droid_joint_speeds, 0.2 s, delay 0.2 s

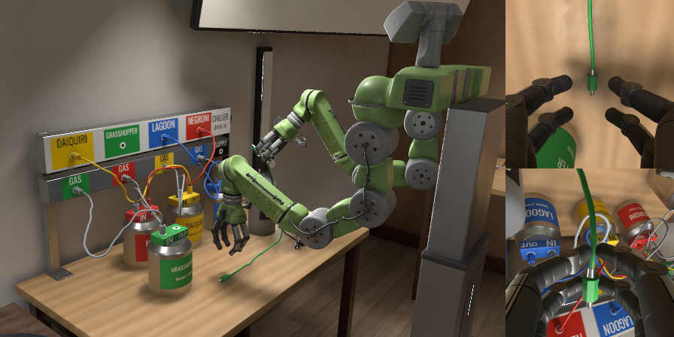R joints -18 -6 72 79 62 -134 -27, 553 6 349, 53 39 -76, -29 92 27, 2, tips 19 -5 146, 18 14 149, -18 14 146, -18 -13 146. L joints 8 -7 48 78 104 164 94, 485 259 109, 2 2 -100, -100 6 -2, 34, tips 18 25 146, 18 -25 147, -18 -25 146, -18 25 147. Torso joints 705. Base. Camera -367 1302 767, 57 -77 -28, -80 -60 4

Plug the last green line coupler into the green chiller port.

[0.01, 0.00, 0.00, 0.00, 0.00, 0.00, 0.00, 1.00, 0.000, 0.000, 0.000, 0.000, 0.000, 0.000, 0.000, 0.000, 0.000, 0.000, 0.000, 0.000, -0.01, 0.09, -0.25, 0.11, 0.17, -0.19, 0.17, 0.73, 0.000, 0.000, 0.000, 0.000, 0.000, 0.000, 0.000, 0.000, 0.000, 0.000, 0.000, 0.000, 0.000, 0.000, 0.000, 0.00]
